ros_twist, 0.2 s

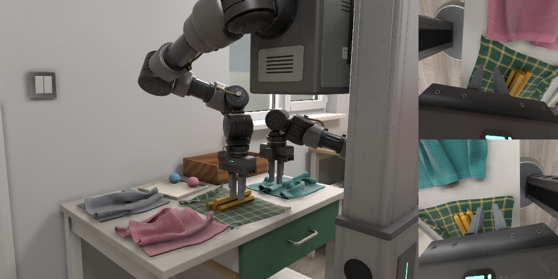R 299 -155 89, 1 -1 -100, -100 -3 -1, 22. L 280 56 85, 0 0 -100, 100 3 0, 22. Base. Camera -420 796 410, 74 -66 -15, -67 -74 0

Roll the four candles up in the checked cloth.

right_twist: {linear: {x: -0.144, y: 0.009, z: -0.032}, angular: {x: 0.03, y: 0.04, z: 0.00}}
right_gripper: {position: 0.022}
left_twist: {linear: {x: -0.056, y: 0.053, z: -0.029}, angular: {x: 0.00, y: 0.00, z: 0.00}}
left_gripper: {position: 0.022}
cmd_vel: {linear: {x: 0.000, y: 0.000}, angular: {z: 0.00}}
